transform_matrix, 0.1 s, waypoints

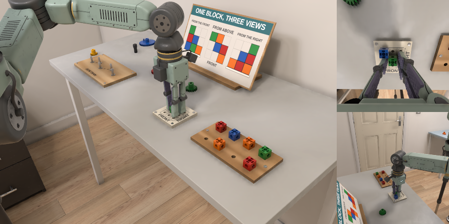R 640 95 31, 0 0 -100, 23 -97 0, 26. Camera 369 -553 475, 30 78 -55, 91 -41 -8
matrix: 0.972 0.234 0.000 0.640 0.234 -0.972 0.002 0.095 0.000 -0.002 -1.000 0.031; gripper: 0.026

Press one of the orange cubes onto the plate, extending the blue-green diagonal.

matrix: 0.972 0.234 0.000 0.640 0.234 -0.972 0.002 0.095 0.001 -0.002 -1.000 0.031
